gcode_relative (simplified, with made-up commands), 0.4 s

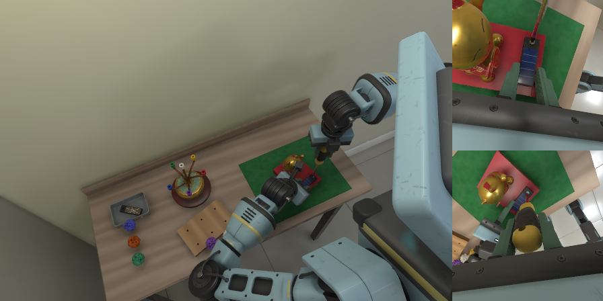R 426 36 981, -2 2 -100, -36 -93 -1, 33. L 411 90 826, 19 -65 -73, -96 -26 -2, 25. Base. Camera 86 445 1769, 51 -15 -84, -38 -92 -7

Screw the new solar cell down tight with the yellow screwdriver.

T1 G91 G1 X0.9 Y-1.3 Z-0.5 A-0.4 B0.1 C45.0 S15.0
T2 G91 G1 X0.0 Y0.0 Z0.0 A0.0 B0.0 C0.0 S19.3
